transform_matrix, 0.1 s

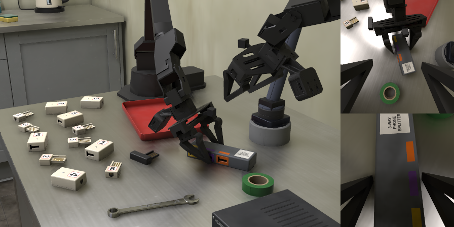R 183 9 862, -25 48 -84, 89 45 -1, 66. L 194 105 1033, 5 -56 -83, -99 -15 4, 66. Camera 765 736 1312, -51 -79 -36, -84 54 -1
right matrix: -0.374 0.892 -0.252 0.183 0.750 0.451 0.484 0.009 0.546 -0.008 -0.838 0.862; gripper: 0.066
left matrix: 0.144 -0.988 0.049 0.194 -0.817 -0.146 -0.557 0.105 0.558 0.040 -0.829 1.033; gripper: 0.066

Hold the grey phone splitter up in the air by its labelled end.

right matrix: -0.375 0.893 -0.249 0.184 0.749 0.450 0.486 0.010 0.546 -0.005 -0.838 0.862; gripper: 0.052
left matrix: 0.143 -0.988 0.050 0.194 -0.818 -0.146 -0.557 0.105 0.558 0.039 -0.829 1.033
